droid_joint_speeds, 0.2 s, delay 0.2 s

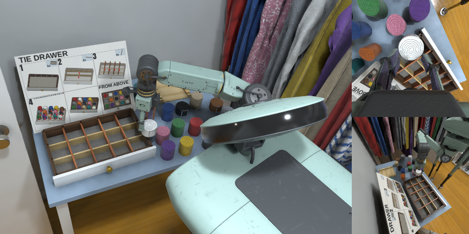R joints 73 112 -69 118 -61 97 12, 604 -53 139, 0 -1 -100, -62 78 -1, 55. Torso joints 580. Base. Camera -74 469 1056, 49 -50 -72, -61 -78 12

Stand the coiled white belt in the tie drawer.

[-0.11, -0.14, -0.07, 0.08, -0.14, -0.02, 0.11, 0.60, -0.002, 0.000, 0.000, 0.00]
